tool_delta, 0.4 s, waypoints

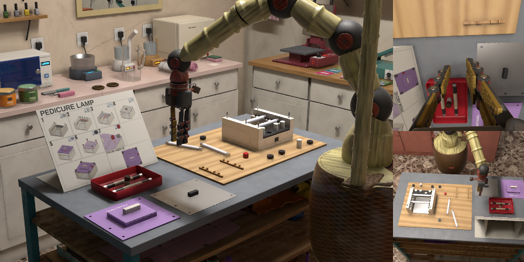R -66 693 2016, -2 100 1, 69 2 -73, 32. Base. Camera 844, 0 31 95, 100 0 0

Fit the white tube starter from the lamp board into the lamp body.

R652538481499502500500
